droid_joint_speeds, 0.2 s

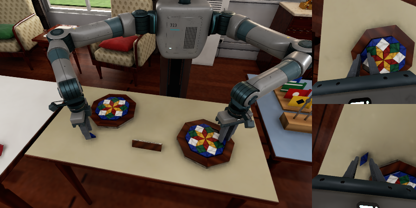R joints 86 63 -95 93 -92 81 -71, 604 -466 30, 0 0 -100, -98 -19 0, 40. L joints 91 32 -100 94 -90 81 78, 640 161 49, 0 0 -100, 27 -96 0, 23. Torso joints 644. Base. Camera 1112 -145 695, -73 0 -68, -1 100 1

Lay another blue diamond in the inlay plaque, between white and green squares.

[-0.02, 0.00, 0.00, -0.01, -0.01, -0.02, 0.00, 0.68, -0.03, 0.00, -0.01, -0.01, -0.02, -0.02, -0.01, 0.99, 0.000, 0.000, 0.000, 0.00]
